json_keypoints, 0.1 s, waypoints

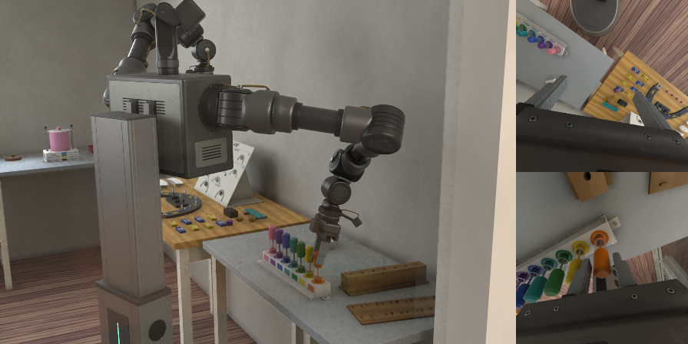R 278 -367 111, -21 15 -97, -58 -81 0, 37. L 331 160 501, 0 0 -100, 0 100 0, 110. Base. Camera -1040 -1374 734, 71 67 -21, 68 -73 -2
{"right": {"points": [302.5, -384.6, 227.4, 294.0, -343.5, 111.5, 261.1, -389.6, 111.4]}, "left": {"points": [331.1, 159.6, 620.7, 331.0, 224.6, 500.7, 331.1, 94.6, 500.7]}, "base": [0.0, 0.0, 0.000]}

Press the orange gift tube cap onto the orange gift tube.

{"right": {"points": [303.2, -385.5, 227.6, 295.2, -342.3, 111.9, 260.0, -391.4, 111.8]}, "left": {"points": [331.2, 159.9, 620.0, 331.2, 224.9, 500.0, 331.3, 94.9, 500.0]}, "base": [0.0, 0.0, -0.001]}
